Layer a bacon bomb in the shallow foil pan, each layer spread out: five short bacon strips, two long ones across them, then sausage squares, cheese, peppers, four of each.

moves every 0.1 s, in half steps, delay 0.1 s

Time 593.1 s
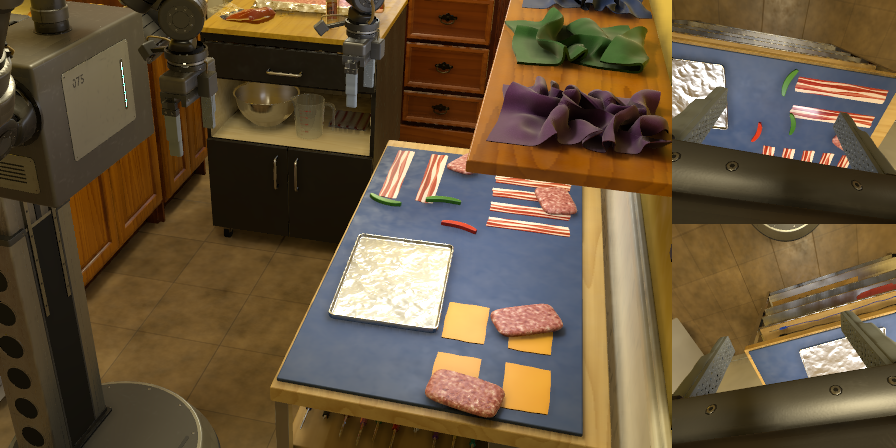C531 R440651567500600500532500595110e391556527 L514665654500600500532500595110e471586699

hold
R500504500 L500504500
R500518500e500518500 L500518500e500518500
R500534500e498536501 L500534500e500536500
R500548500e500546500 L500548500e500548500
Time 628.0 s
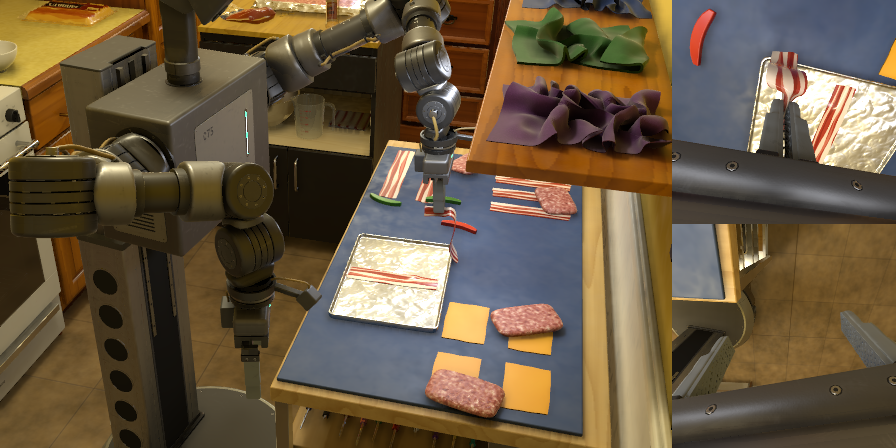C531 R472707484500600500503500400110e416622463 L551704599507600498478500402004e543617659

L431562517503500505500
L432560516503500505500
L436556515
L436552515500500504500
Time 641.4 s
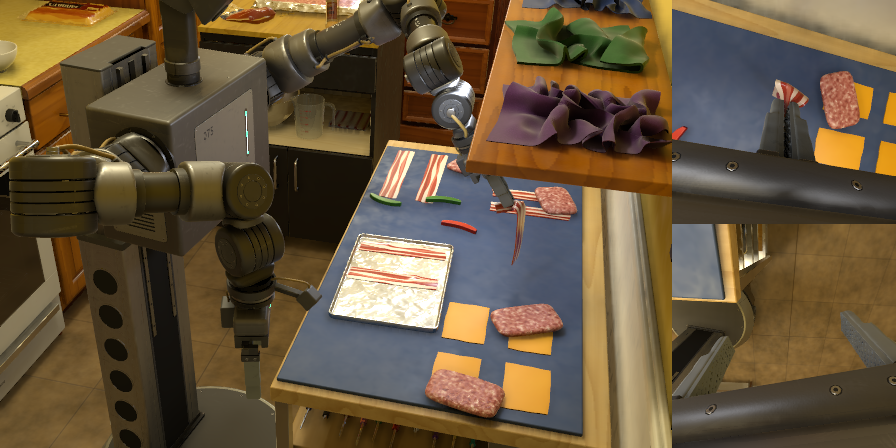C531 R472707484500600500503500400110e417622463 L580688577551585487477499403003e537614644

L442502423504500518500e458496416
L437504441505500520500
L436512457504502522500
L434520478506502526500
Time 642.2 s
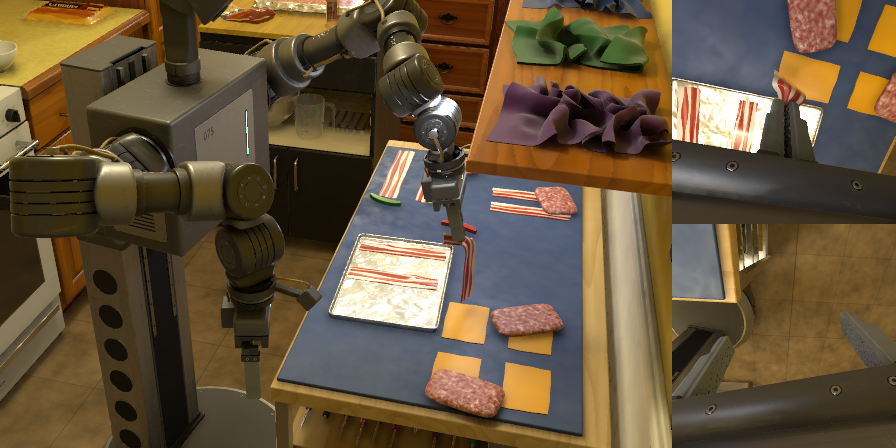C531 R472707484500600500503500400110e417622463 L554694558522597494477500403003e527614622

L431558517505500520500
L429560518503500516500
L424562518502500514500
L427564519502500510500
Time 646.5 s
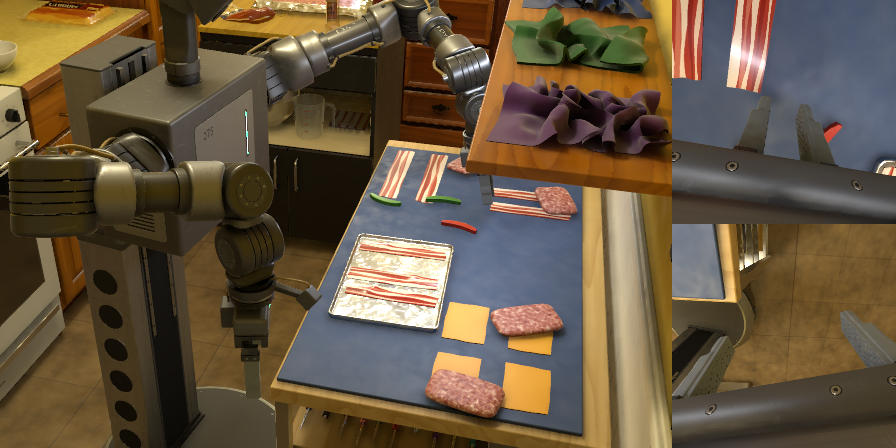C531 R472707484500600500503500400110e416622463 L587719643523597494475500403027e545632697

L545500545
L522500523
hold
hold
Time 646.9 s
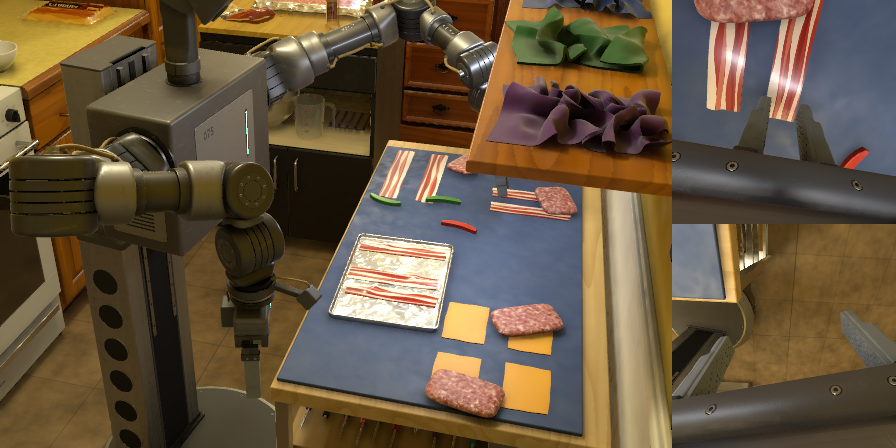C531 R472707485500600500503500400110e416622463 L595720651524597494474500403027e544634702

L500500500499500498500
L500500500
hold
L500502500
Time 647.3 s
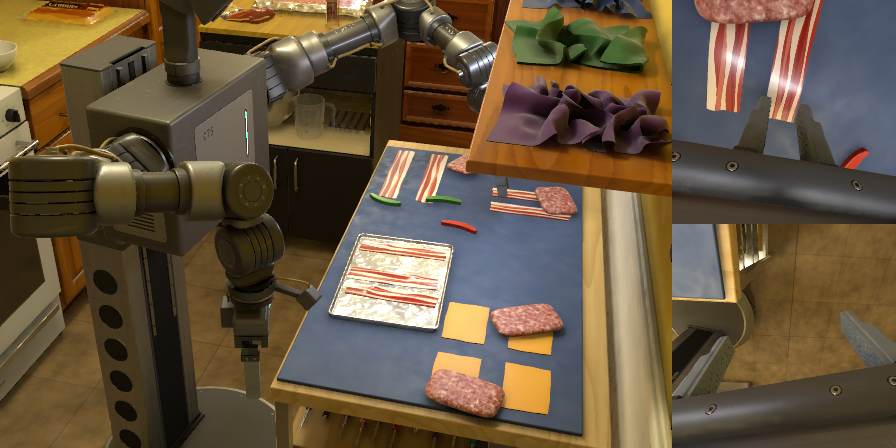C531 R472707484500600500503500400110e416622463 L595720651524597493475500403027e544634702

L500518500
L502534499
L502542499e511534499
L502540499e511536499
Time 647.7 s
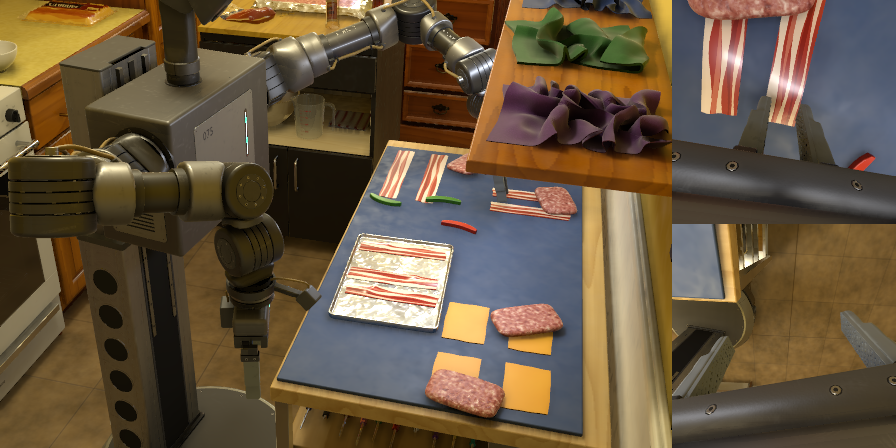C531 R472707484500600500503500400110e417622463 L595724650524597493474500403027e544636702

L501528502
L500514500500500500500
L500504500500500500503
L500506500500500500490
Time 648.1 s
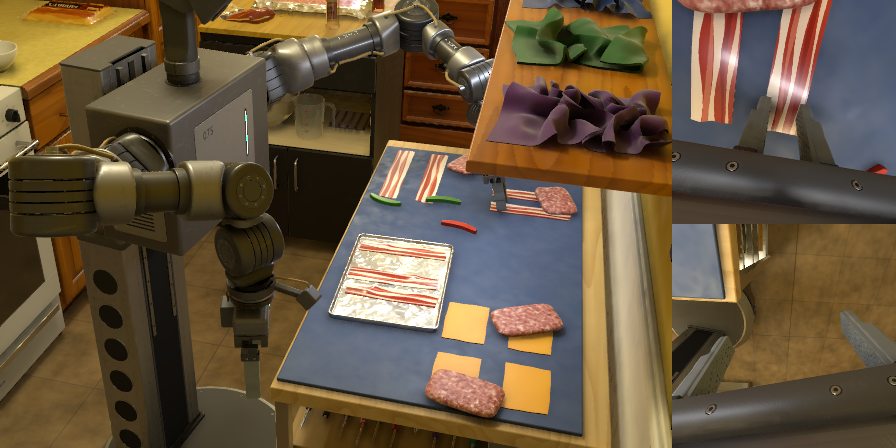C531 R472707484500600500503500400110e417622463 L595729651524597494475500403027e546641702

L500506500500500500490
L500504500501500502490
L500504500501500502490
L500506500500500500490
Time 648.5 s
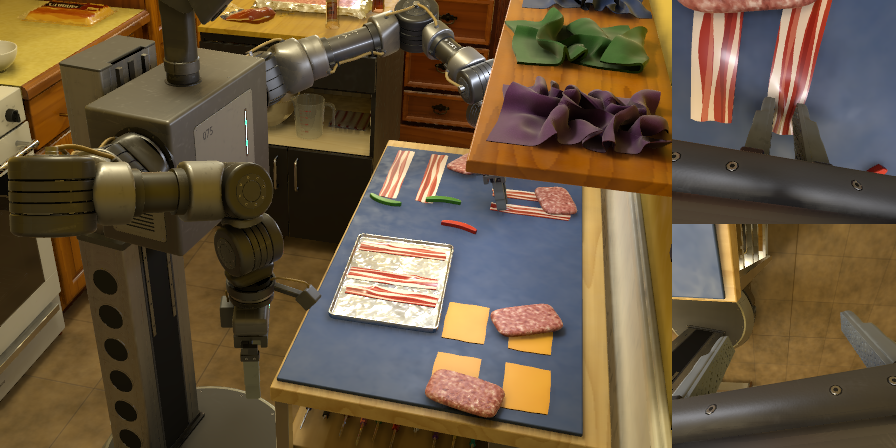C531 R472707484500600500503500400110e417622463 L595729650524597494475500403020e546641702

L500504500500500500490
L501504502500500500496
hold
hold
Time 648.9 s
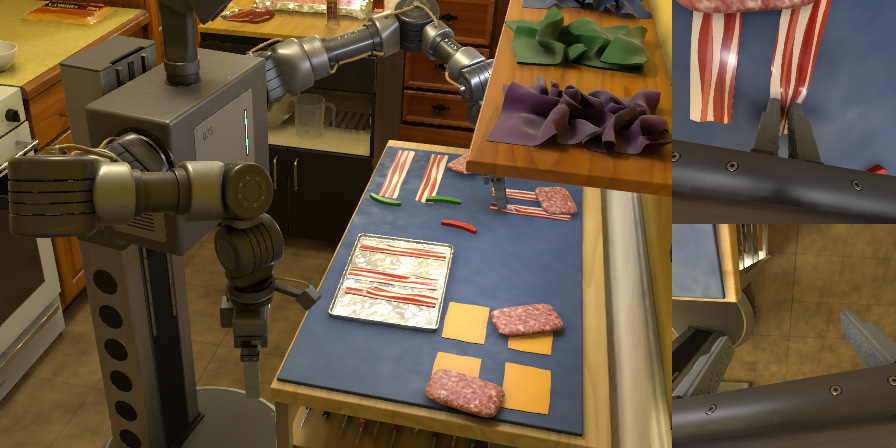C531 R472707484500600500503500400110e417622463 L595729650524597494475500403004e546641702

hold
L506494499
L518476496499500498500
L532456492497500493500
L537444489493500486500
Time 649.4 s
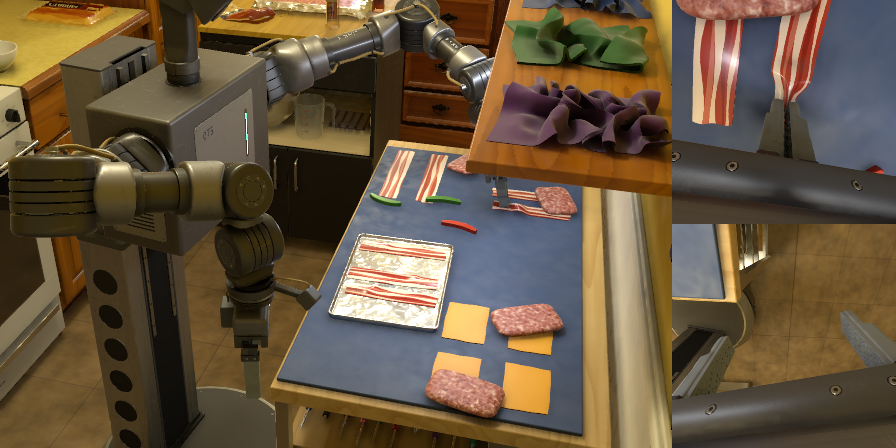C531 R472707485500600500503500400110e417622463 L597727650525597493475500403004e546640702

L543444489491500480500
L550448488489502476500
L551450487489502476500
L549448486489500476500
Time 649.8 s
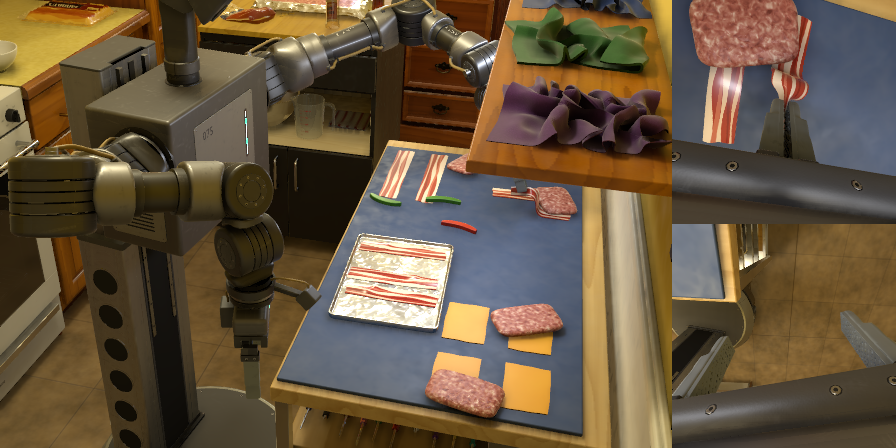C531 R472707484500600500503500400110e417622463 L606716648537592487474497403004e544637703

L537442489488500475500
L520432495488500475500e479484534
L506428499488500475500e476482538
L502426499489500476500
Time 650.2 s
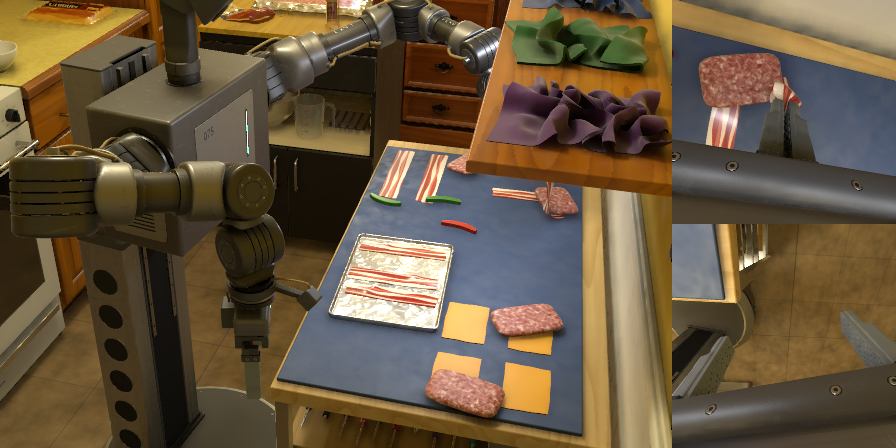C531 R472707484500600500503500400110e417622463 L614704646552583480473494404004e542635708

L500432500491502480500
L500440500494502487500
L500458500497500493500
hold
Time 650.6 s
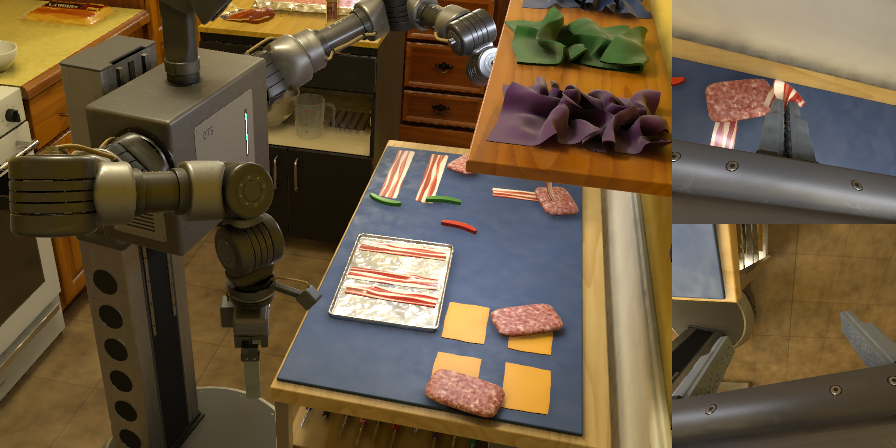C531 R472707485500600500503500400110e417622463 L614690646563574475471492405004e537633715

hold
hold
L500500500
hold
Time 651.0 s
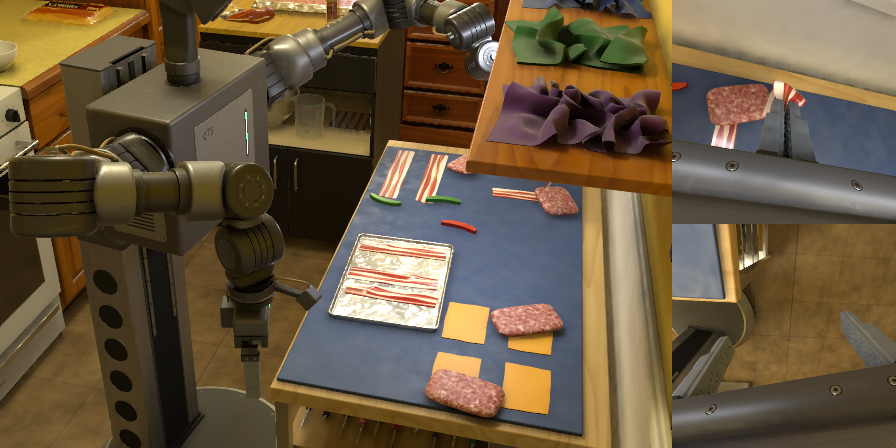C531 R472707484500600500503500400110e417622463 L614687646564572474471492405004e537632715

hold
hold
hold
hold
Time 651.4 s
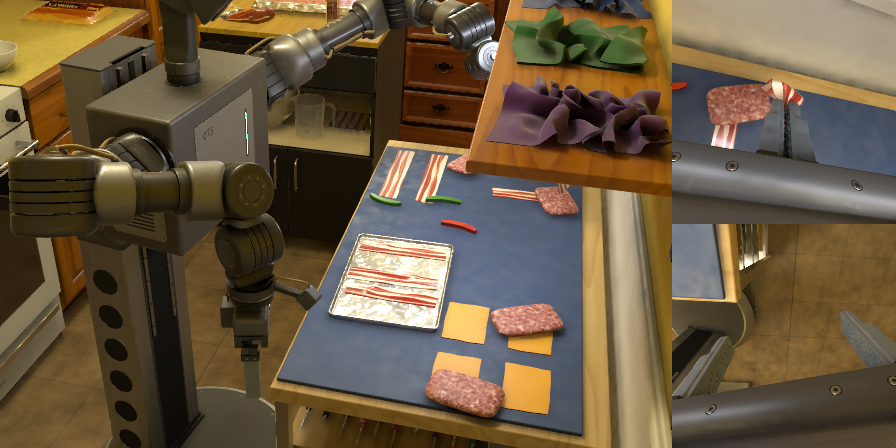C531 R472707484500600500503500400110e417622463 L614687646564572475471492405004e537632715

hold
hold
hold
hold
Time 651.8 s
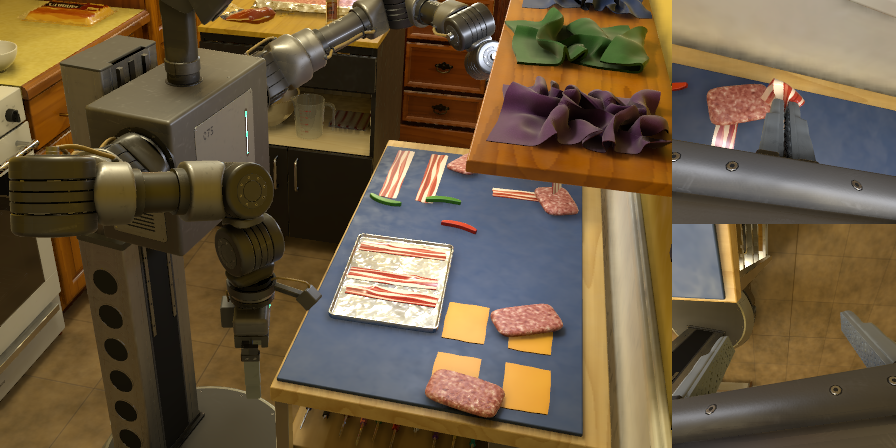C531 R472707484500600500503500400110e417622463 L614687646564572475471492405004e537632715

hold
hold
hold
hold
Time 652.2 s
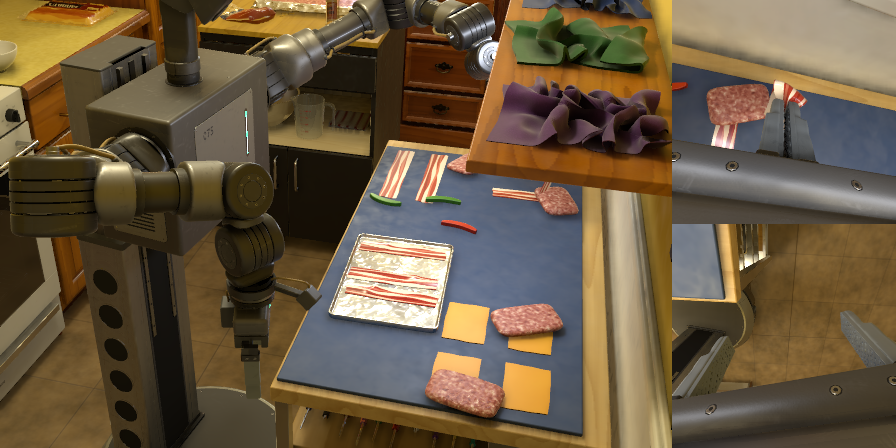C531 R472707484500600500503500400110e417622463 L614687646564572475471492405004e537632715

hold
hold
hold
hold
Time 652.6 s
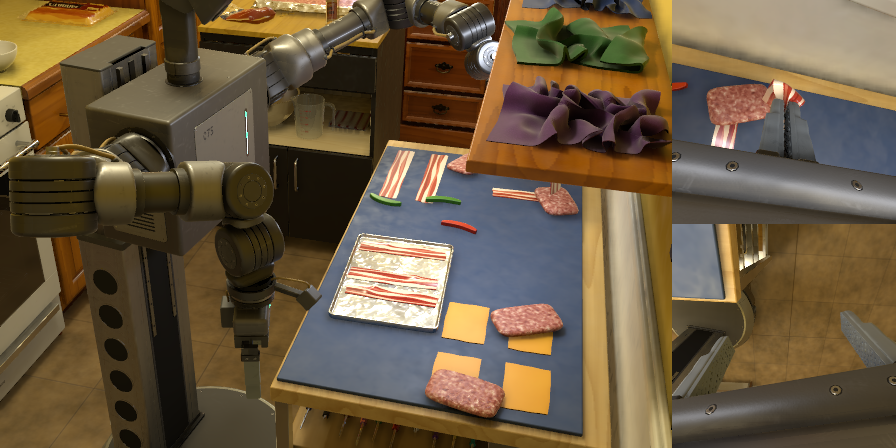C531 R472707484500600500503500400110e417622463 L614687646564572475471492405004e537632715

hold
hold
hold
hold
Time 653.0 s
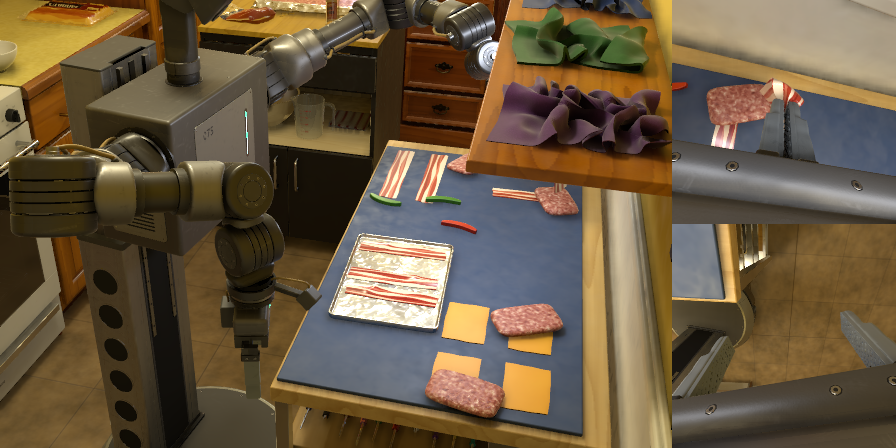C531 R472707484500600500503500400110e417622463 L614687646564572475471492405004e537632715

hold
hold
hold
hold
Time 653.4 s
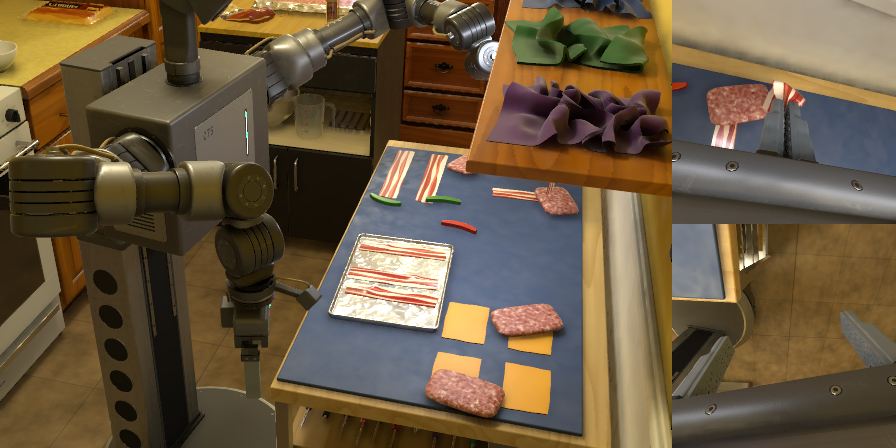C531 R472707484500600500503500400110e417622463 L614687646564572475471492405004e537632715

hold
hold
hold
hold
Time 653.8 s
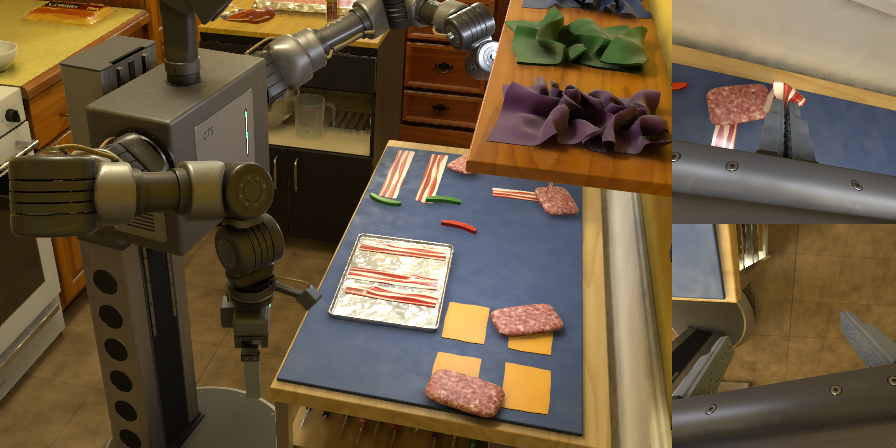C531 R472707484500600500503500400110e417622463 L614687646564572475471492405004e537632715

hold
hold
L497500495499500498500
L495500489498500496500
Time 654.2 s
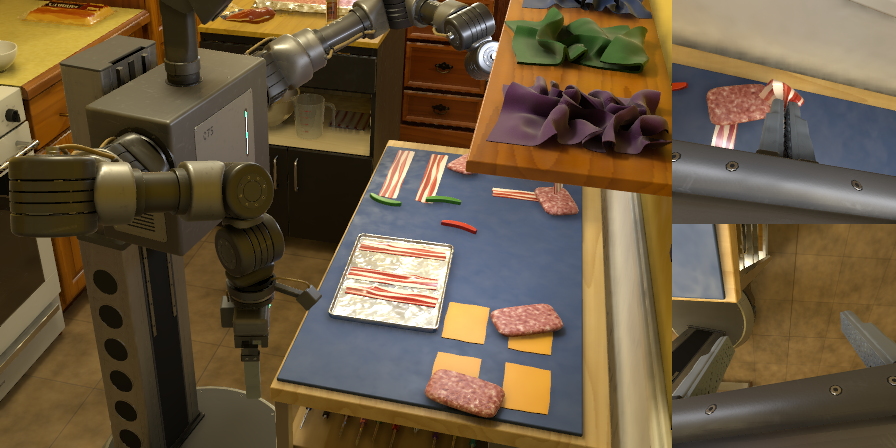C531 R472707484500600500503500400110e417622463 L614687646564572475471492405004e537632715

L489500476498500496500
L482500462498500496500
L474500444
L467500429501498502500e517472443
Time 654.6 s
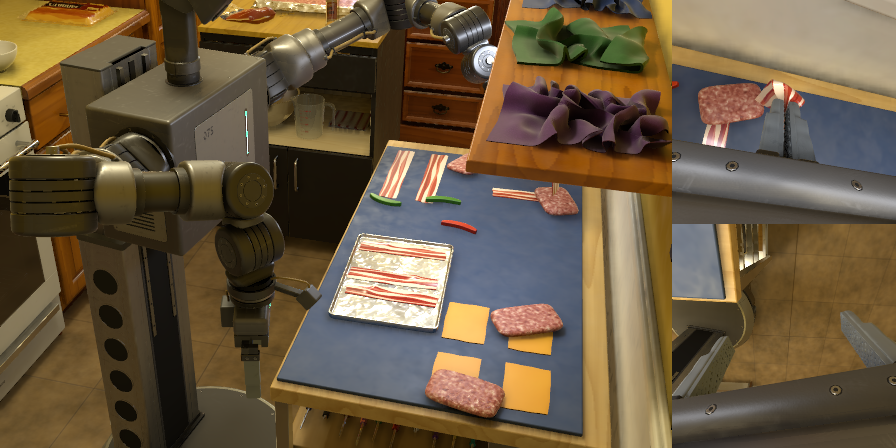C531 R472707485500600500503500400110e417622463 L612687641566570474471491405004e538632713

L460498415503498505500e521462422
L455498404504500509500e521462408
L452500399505500511500e519464398
L452500399505500511500
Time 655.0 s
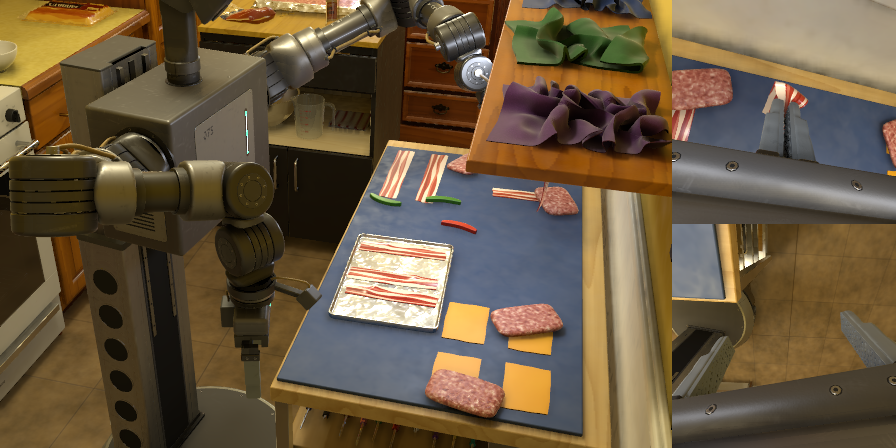C531 R472707484500600500503500400110e417621463 L604687624564573475472492404004e542625698

L452500399505498511500
L452500399504498509500
L452500397503500507500
L452498397503500505500e490482390
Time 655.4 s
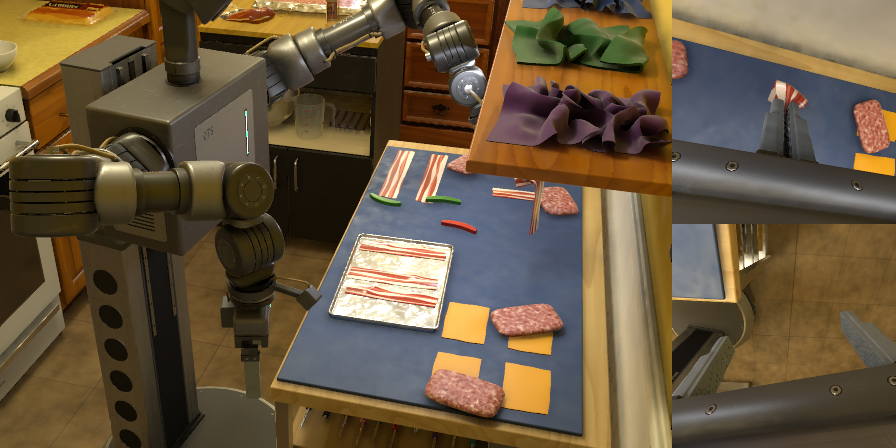C531 R472707484500600500503500400110e417622463 L595687603559578479474493404004e544620676

L452500397503498505500e483484389
L452498397503498505500e479488389
L453498400503500505500e475496395
L454500398501500506500e472502398
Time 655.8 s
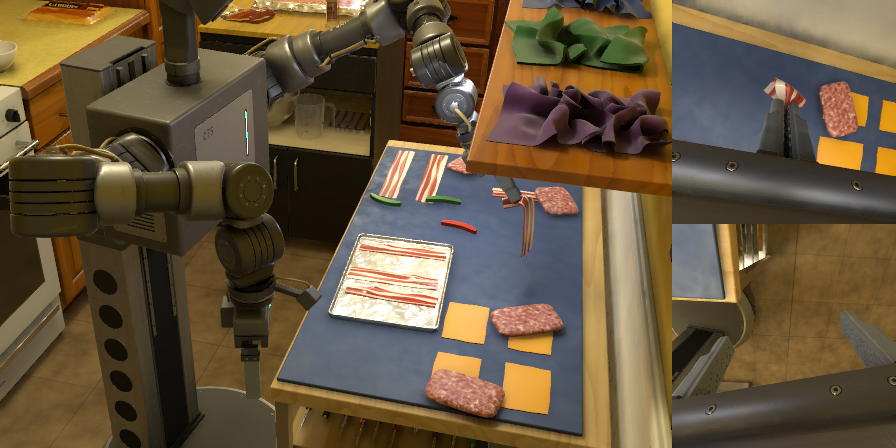C531 R472707484500600500503500400110e417622463 L585687581555581481475494403004e541617653

L452502399499500507500e467506403
L451500399496502511500e460496410
L446498408496502515500e458492425
L444498423495502518500e465498439
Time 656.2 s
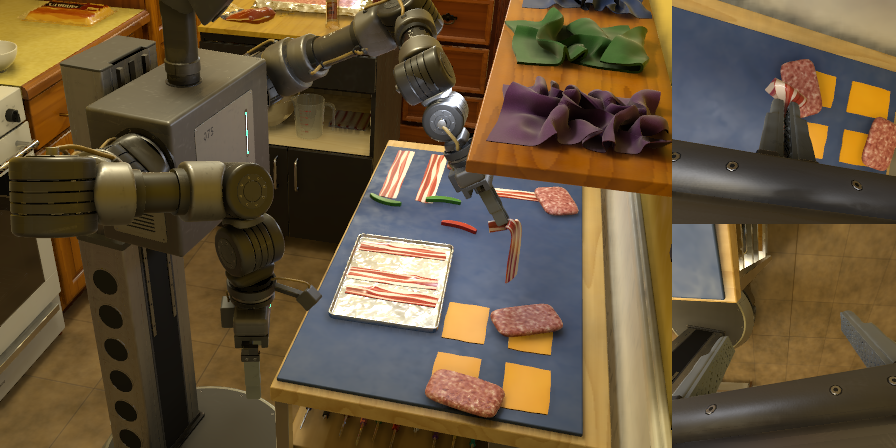C531 R472707484500600500503500400110e417622463 L575687559550584480475492403004e534617632

L440506442495504522500
L438512458498504528500
L441518479501504530500
L439522493503504534500
